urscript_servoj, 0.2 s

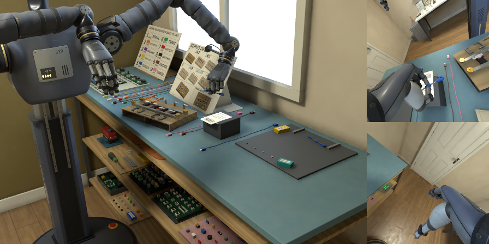R joints 113 8 -86 108 78 -96 99, 434 73 1168, 0 0 -100, 100 0 0, 96, tips 15 -12 123, 21 106 124, 4 106 125, -13 107 122, -28 104 102. L joints -9 118 -63 78 6 72 37, 223 619 954, -5 -2 -100, -39 92 0, 0, tips 18 -36 106, 19 -55 108, 7 -45 64, -10 -42 58, -22 -41 52. Torso joints 727. Base. Camera 1571 -335 1544, -79 47 -40, 53 85 -5
servoj([1.9743, 0.1356, -1.5005, 1.8898, 1.3540, -1.6797, 1.7343]) # right
rq_move(0) # right
set_thumb([0.015, -0.012, 0.123]) # right
set_index([0.021, 0.106, 0.124]) # right
set_middle([0.004, 0.106, 0.125]) # right
set_ring([-0.013, 0.107, 0.122]) # right
set_little([-0.028, 0.104, 0.102]) # right
servoj([-0.1632, 2.0595, -1.0955, 1.3603, 0.1109, 1.2524, 0.6489]) # left
rq_move(255) # left
set_thumb([0.018, -0.036, 0.106]) # left
set_index([0.019, -0.055, 0.108]) # left
set_middle([0.007, -0.045, 0.064]) # left
set_ring([-0.010, -0.042, 0.058]) # left
set_little([-0.022, -0.041, 0.052]) # left
set_torso([0.727])
set_base([0.000, 0.000, 0.0000])

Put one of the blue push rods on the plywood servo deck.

servoj([1.9729, 0.1357, -1.5019, 1.8865, 1.3527, -1.6778, 1.7312]) # right
servoj([-0.1657, 2.0579, -1.0906, 1.3582, 0.1092, 1.2524, 0.6524]) # left
set_thumb([0.018, -0.039, 0.105]) # left
set_index([0.020, -0.050, 0.105]) # left
set_middle([0.007, -0.045, 0.065]) # left
set_ring([-0.011, -0.042, 0.057]) # left
set_little([-0.021, -0.041, 0.053]) # left
set_base([-0.057, 0.000, 0.0003])
